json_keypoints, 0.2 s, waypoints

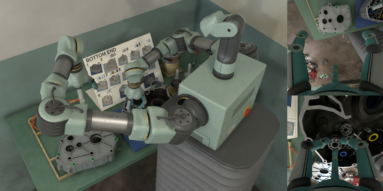R 461 -45 108, 1 0 -100, -93 36 -1, 33, tips 0 -24 146, 20 12 146, -23 12 146. L 465 261 402, 0 0 -100, 0 -100 0, 142, tips 0 82 147, 71 -41 147, -71 -41 147. Base. Camera -295 785 1295, 46 -54 -70, -76 -65 0
{"right": {"points": [460.1, -44.3, 228.0, 485.9, -54.0, 108.2, 436.3, -35.1, 107.8], "thumb": [0.0, -24.1, 146.3], "index": [20.5, 11.7, 146.5], "middle": [-22.8, 12.5, 146.4]}, "left": {"points": [465.1, 261.1, 521.6, 465.5, 179.9, 401.7, 465.4, 342.0, 401.5], "thumb": [0.0, 82.0, 146.6], "index": [71.1, -41.0, 146.5], "middle": [-71.1, -41.0, 146.5]}, "base": [0.0, 0.0, 0.000]}

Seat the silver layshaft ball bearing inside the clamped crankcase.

{"right": {"points": [459.9, -45.9, 226.7, 479.5, -51.3, 106.9, 443.1, -39.2, 106.5], "thumb": [0.0, -13.1, 141.6], "index": [8.3, 3.0, 140.5], "middle": [-9.5, 3.9, 140.4]}, "left": {"points": [465.0, 260.8, 521.7, 465.3, 179.7, 401.8, 465.3, 341.8, 401.7]}, "base": [0.1, 0.1, 0.000]}
